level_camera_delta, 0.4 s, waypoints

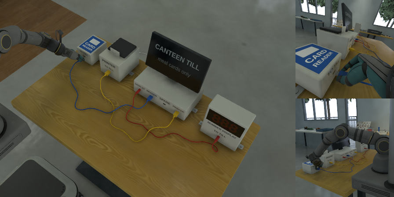R -304 1116 1101, 36 82 43, 80 -4 -60, 7, tips 13 24 105, 13 50 106, 5 38 53. Base. Camera 1913, 3 80 60, 100 -4 0

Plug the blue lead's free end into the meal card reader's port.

R497499495491498509493t500510497i501490497m500500500
